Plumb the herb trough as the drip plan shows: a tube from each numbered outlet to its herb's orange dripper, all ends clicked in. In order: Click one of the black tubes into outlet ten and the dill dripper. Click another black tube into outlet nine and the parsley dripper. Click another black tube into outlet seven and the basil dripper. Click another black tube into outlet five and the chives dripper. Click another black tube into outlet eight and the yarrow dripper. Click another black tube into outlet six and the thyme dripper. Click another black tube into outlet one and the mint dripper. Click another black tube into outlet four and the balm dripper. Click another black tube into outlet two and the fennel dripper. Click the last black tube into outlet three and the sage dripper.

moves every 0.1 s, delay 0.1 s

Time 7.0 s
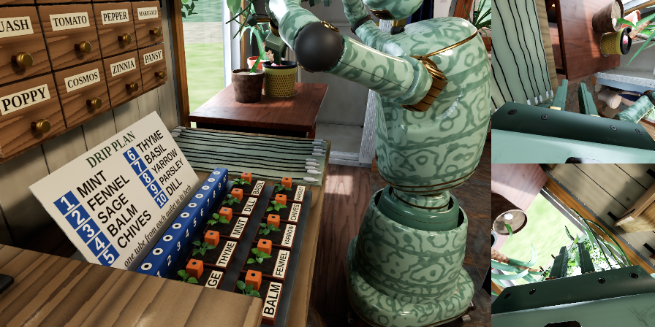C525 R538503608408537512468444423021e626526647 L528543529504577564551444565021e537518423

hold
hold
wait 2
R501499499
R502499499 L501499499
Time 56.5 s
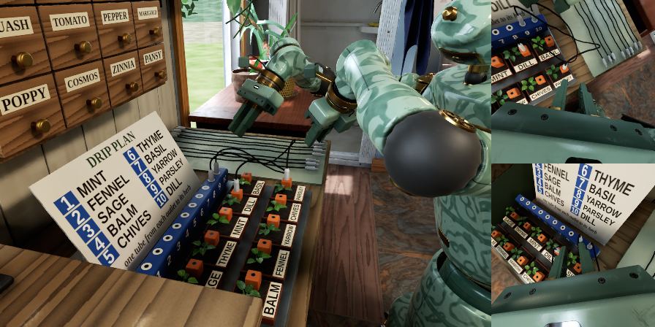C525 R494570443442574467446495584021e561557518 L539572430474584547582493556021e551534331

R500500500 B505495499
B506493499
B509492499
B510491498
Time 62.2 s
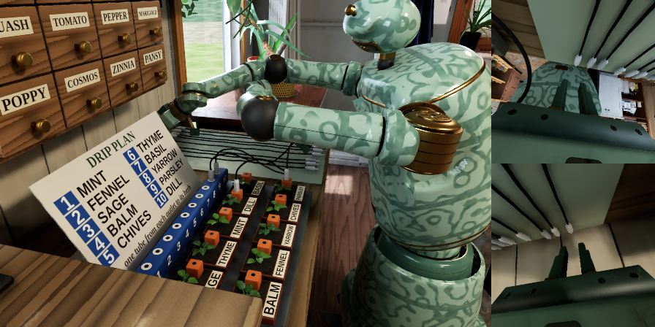C525 R423601517430568520473501404021e526552539 L548601481568570480529499596021e511554420

R498500501 L501505500
hold
R500500499
hold
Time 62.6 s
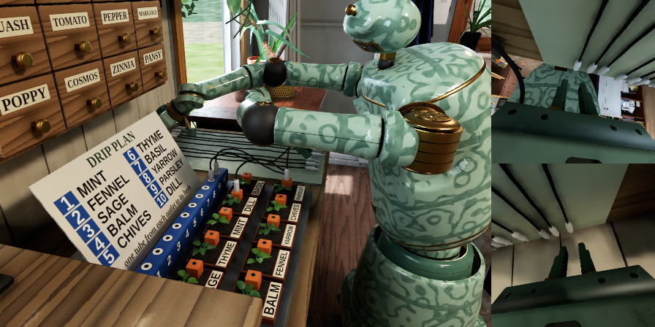C525 R421602518430568520473500404021e525554537 L549604481570568479528500596021e511556420

hold
R501503500 L502504500
R501508500 L503509500
R501514500 L504514500
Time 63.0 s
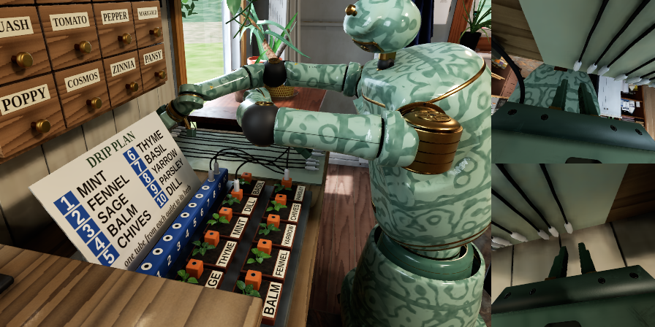C525 R421602518430568519473500404021e525554537 L549605481570568479528500596021e511557420

R501517499 L503517500
R501518499 L502518500
R501516500 L501517500
R501512501 L501512500
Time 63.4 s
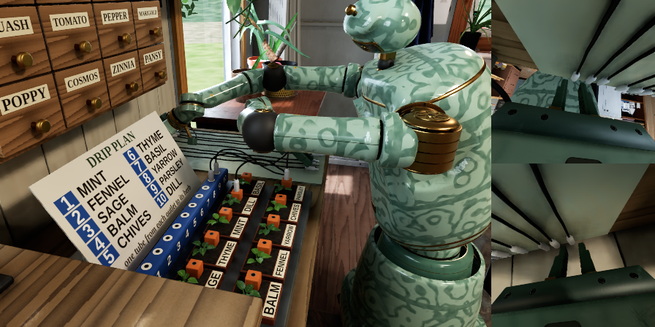C525 R421610517430568519473500404021e525559536 L550613481570568479528500596021e511562421

R501507500 L501508500
hold
hold
R500500500
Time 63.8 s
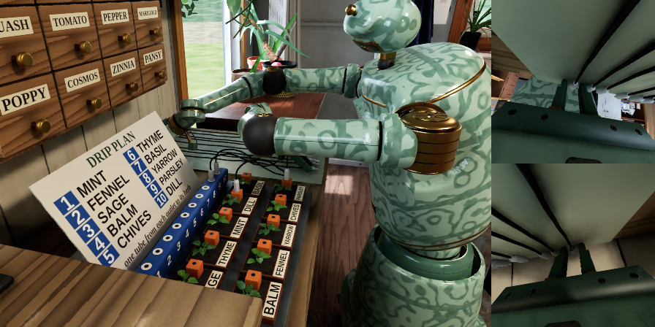C525 R421613517429568520473500404021e525560536 L550615481570568479528500596021e511563421

hold
R500500500500500500479 L501501500500500500479
hold
L500500500
R501500500
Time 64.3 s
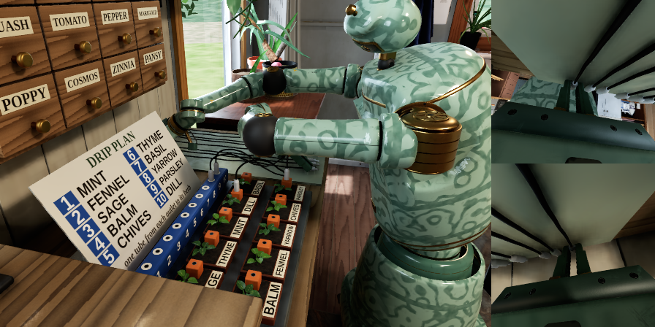C525 R421613517429568520473500404011e525560535 L550615481570568479528500596012e511563421

hold
hold
hold
hold
R504492500 L500488500
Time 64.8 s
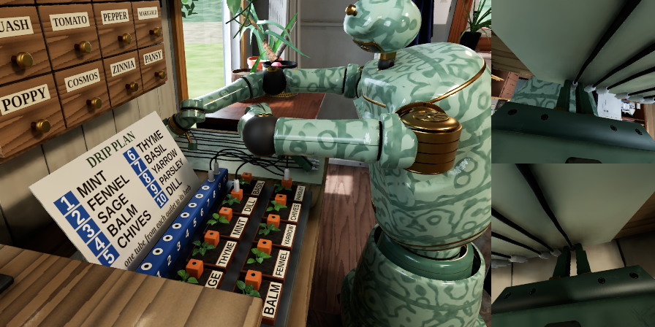C525 R421613517429568520473500404012e525560536 L550615481570568479528500596012e511563421

R509482501499501499500 L500473500501500501500
R518467501496505498500 L500457501505503504500
R526460499491509494500 L499448501510506508500
R532458497484516490500 L497447499515509512500
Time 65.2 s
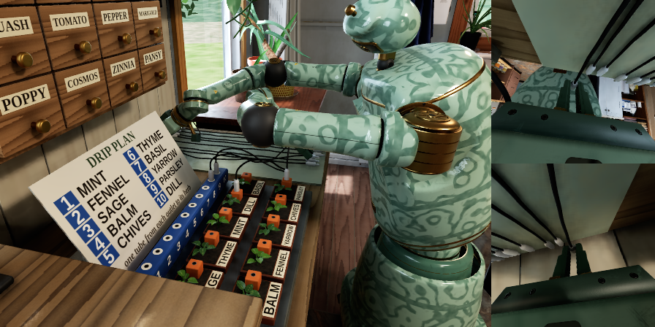C525 R427604518432570520469497405012e526554540 L549602482567572481531496595012e510557420

R534461495479521486500 L495452497517511513500
R535466492477524485500 L492459495518512514500
R535470490477524484500 L490465493517512514500
R535473488477524484500 L488470491517512514500
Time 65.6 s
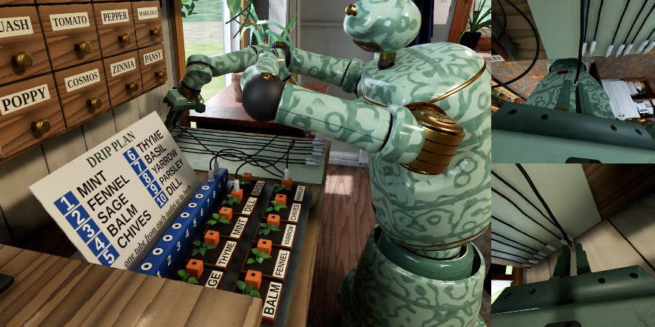C525 R443588514454588512436477427012e530540545 L546582480547588494550479584012e511537411

R535475486476524484500 L486474488517511514500
R535477483476525484500 L483477485517511514500
R536478480476525484500 L480479482517511514500
R536480477476524485500e505503514 L477482478517511513500
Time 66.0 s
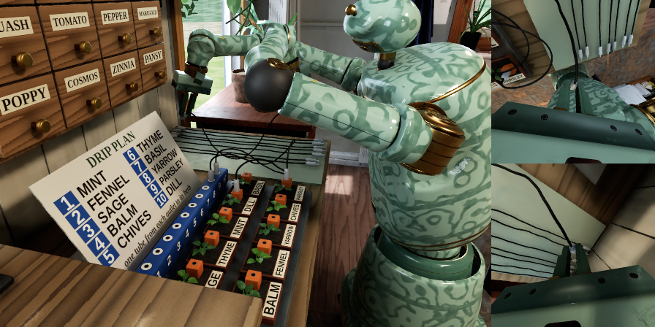C525 R455579508472596495413473458012e532536547 L539572475531595509566472570012e512532401

R536482475476524485500 L473484474516510513500
R536484471476524484500 L468487469516510513500
R537484467476524484500 L463489464515510513500
R536486464477523485500 L459491459514509512500
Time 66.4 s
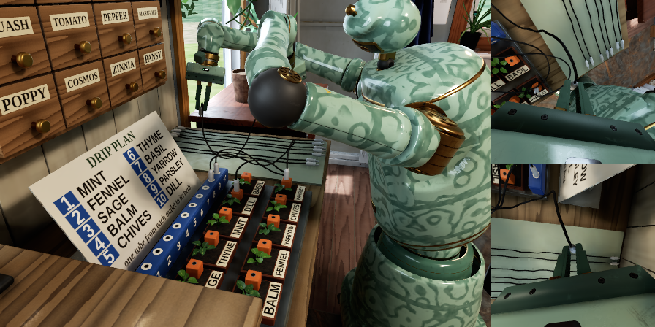C525 R472571495487593466401488504012e535540555 L524566462515594531582471549012e515533374

R534489462478521486500 L457493456513508511500
R531491461480519488500 L456497454511507509500
R529493462483516490500 L456500453509506508500
R526495463485513491500 L456501453508505507500
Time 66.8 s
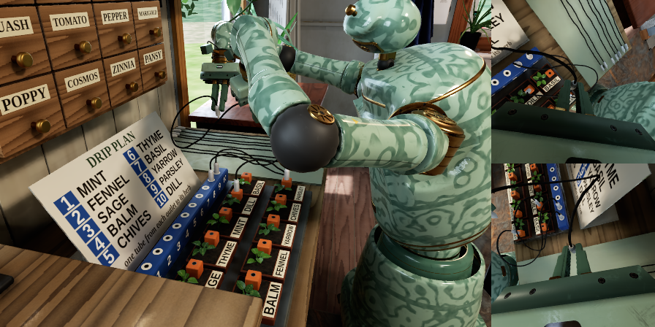C525 R485568479489583445406509532012e536548560 L505564443507588546591475534012e524541353

R523496463487512492500 L456502454506504506500
R521498463489510493500 L456504453504503504500
R519499464490509494500 L456505453503502502500
R516500468492507496500 L460505457502501501500
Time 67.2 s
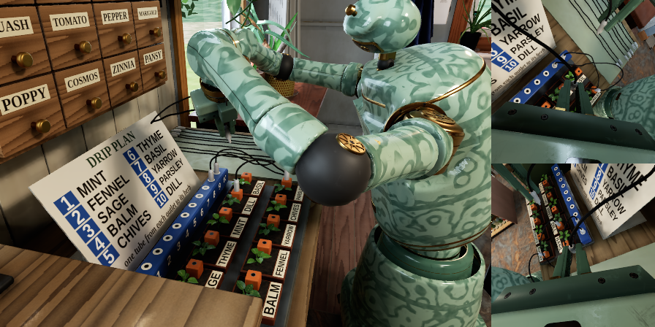C525 R492567465487575435413523543012e534553559 L488565425504585553594478528012e529545345

R514500472494505497500 L464505462
R511500478496504498500 L472504470
R508500484497502499500 L480503479
R504500492499501499500 L489502490
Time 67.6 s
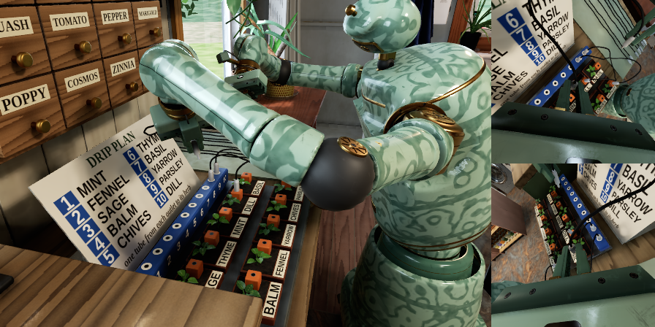C525 R497568454485570430417529548012e532557554 L474567410505584554594478527012e530546344

R502500497
R501499500500500500500
R501499500 L501499500
hold
